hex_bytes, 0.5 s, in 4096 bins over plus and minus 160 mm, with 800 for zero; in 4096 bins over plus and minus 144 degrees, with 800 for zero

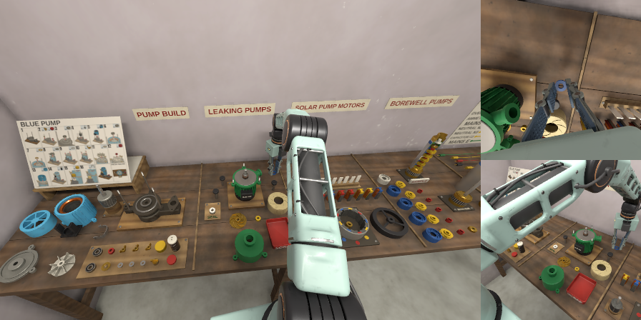R 170 699 709, 0 100 -1, 88 0 47, 25. Base. Camera 779, 0 66 75, 100 0 0

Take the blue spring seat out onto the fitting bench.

80782CABE800800800E66800800800
